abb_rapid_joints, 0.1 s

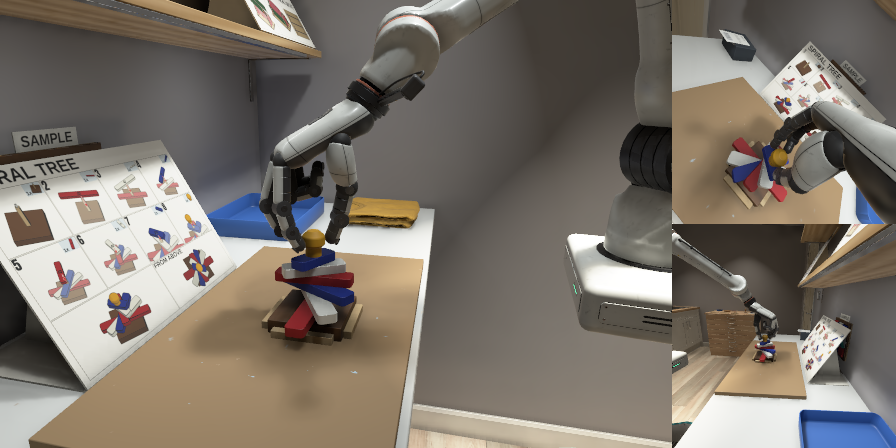R joints -32 10 112 -18 26 10, 568 325 159, -1 0 -100, 91 42 -1, 31, tips 13 39 177, 43 88 179, 12 93 177, -14 59 87, -31 57 79. Torso joints 522. Base. Camera 310 901 354, 35 -90 -28, -93 -36 0
MoveAbsJ [-32.1,9.9,111.9,-18.1,25.7,10.0], vmax, fine, tool0;
g_MoveTo 30.6;
Set_thumb [13.4,38.5,177.2];
Set_index [43.3,87.5,178.8];
Set_middle [11.7,93.4,177.1];
Set_ring [-13.9,59.0,87.2];
Set_little [-30.8,56.9,78.8];
Set_torso [522.0];
Set_base [0.0,0.0,0.0];

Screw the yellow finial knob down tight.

g_MoveTo 14.7;
Set_thumb [13.9,51.6,175.7];
Set_index [40.8,78.2,177.3];
Set_middle [15.4,87.2,175.5];
Set_ring [-14.1,59.1,86.9];
Set_little [-30.3,56.9,78.9];
Set_base [0.0,-0.1,0.0];
